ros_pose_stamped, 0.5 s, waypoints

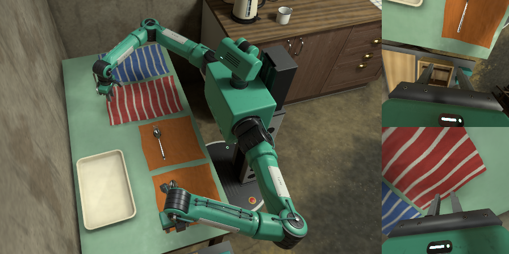R 603 -343 880, -2 -4 -100, 52 85 -4, 26. L 479 486 1043, 0 -1 -100, -100 0 0, 60. Base. Camera 577 858 2139, -20 -56 -80, -95 31 2
right_pose: {position: {x: 0.6030, y: -0.3427, z: 0.8800}, orientation: {x: -0.270, y: -0.963, z: 0.019, w: 0.004}}
right_gripper: {position: 0.0260}
left_pose: {position: {x: 0.4790, y: 0.4861, z: 1.0429}, orientation: {x: 0.708, y: -0.706, z: 0.005, w: 0.005}}
left_gripper: {position: 0.0600}
base: {forward: 0.0000, left: 0.0000, turn_left: 0.000}

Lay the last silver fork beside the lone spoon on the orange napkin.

right_pose: {position: {x: 0.6448, y: -0.4892, z: 0.8802}, orientation: {x: -0.527, y: -0.850, z: 0.008, w: 0.001}}
left_pose: {position: {x: 0.4787, y: 0.4857, z: 1.0432}, orientation: {x: 0.708, y: -0.706, z: 0.005, w: 0.006}}
base: {forward: 0.0001, left: 0.0000, turn_left: 0.000}
